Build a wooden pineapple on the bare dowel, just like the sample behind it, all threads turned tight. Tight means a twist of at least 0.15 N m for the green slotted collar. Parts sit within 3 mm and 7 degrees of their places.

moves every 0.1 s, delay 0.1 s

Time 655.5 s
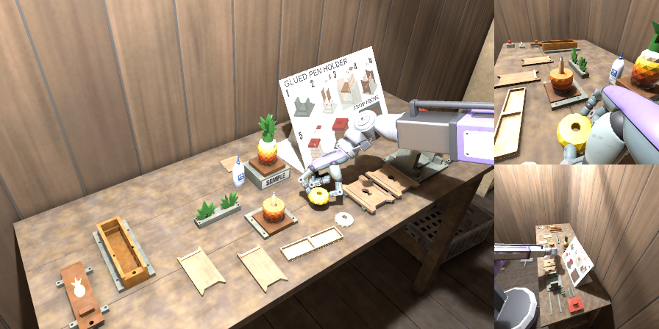C538 R547677443490583445402500519022t516518608i516579606m507532572r492529566l483531557e597631452

R471472492500520501500
R471473491500521501500
R470472492500521501500
R470473492500521501500
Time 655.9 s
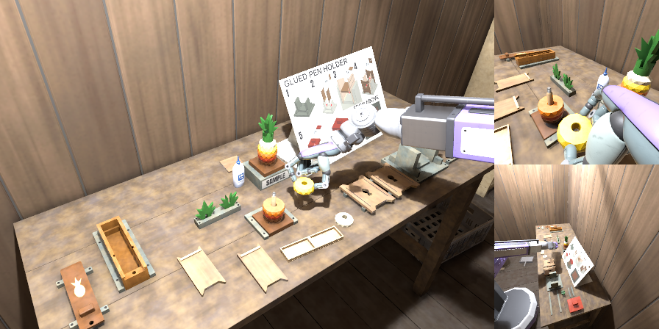C538 R535666441476583450410500544023t516518608i516579606m507533570r492529564l483531556e593621442

R473476492500519501500
R478480493500516501500
R485486496501511501500
R493493498
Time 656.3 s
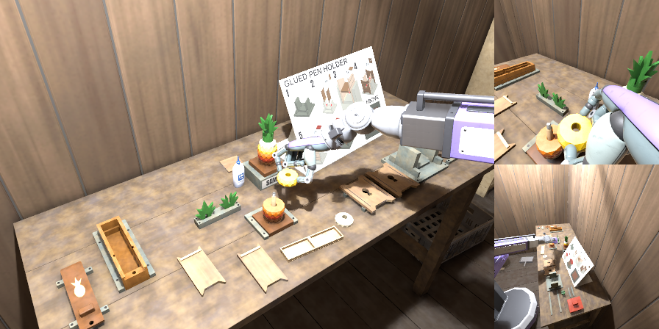C538 R524657438464583457423500564022t516518608i516579606m507533570r492529564l483531556e587613431

hold
R501499500
hold
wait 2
R495501492499500499500
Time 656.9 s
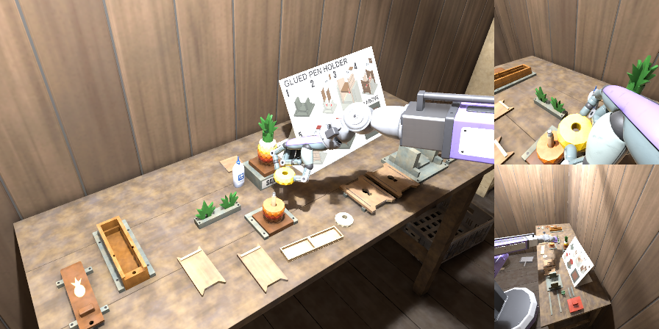C538 R523656438463583459425499566022t516518608i516579606m507533570r492529564l483531556e585612429

R488503484
R484504479499499499500
R485505481
R490508487
